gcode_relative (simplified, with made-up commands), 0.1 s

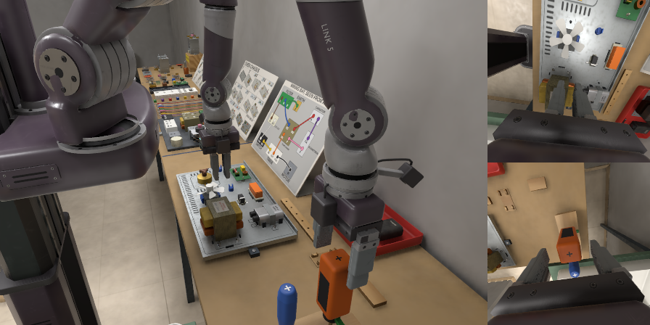R 368 -398 206, 0 0 -100, 3 -100 0, 80. L 302 56 132, 0 0 -100, 100 0 0, 19. Base. Camera 119 -731 568, 27 85 -45, 95 -31 -3

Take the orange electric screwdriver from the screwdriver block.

T1 G91 G1 X-0.1 Y-0.6 Z-14.3
